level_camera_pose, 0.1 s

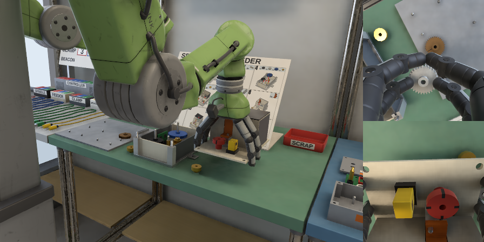R 117 269 663, 4 100 6, -85 0 53, 124, tips 18 -71 147, 18 69 147, -18 69 147, -18 -70 147. L -133 222 893, -24 96 -13, -49 -1 87, 0, tips 18 9 143, 18 -5 142, -18 -20 147, -18 20 147. Base. Camera 335, 1 29 96, 100 -3 0
R529567416504600506415500553124t500500500i500500500m500500500r500500500 L467556473476596487451499587000t500500500i500500500m500500500r500500500 B500500500

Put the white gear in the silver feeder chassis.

R529567416504600507415500553109t500528505i499458503m500450502r500558501 L476554463476596486450500587000t500498499i500504498m500518493r500482493
